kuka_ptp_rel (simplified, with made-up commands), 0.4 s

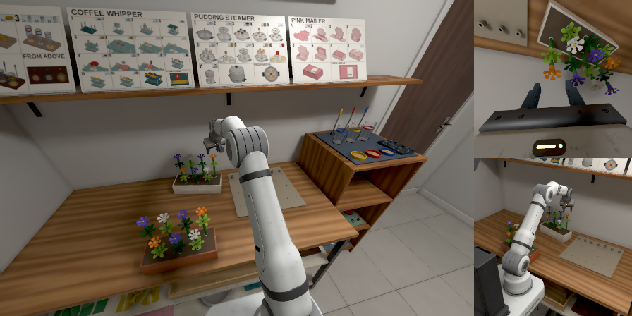R joints -6 42 67 8 42 -17, 819 102 275, 47 15 -87, -32 95 -1, 49. Torso joints 536. Base. Camera 11 131 765, 81 -18 -56, -21 -98 0

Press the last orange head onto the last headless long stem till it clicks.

PTP_REL {A1 0.11, A2 -10.92, A3 16.00, A4 1.06, A5 -5.20, A6 -1.37}
GRIP(102.5)
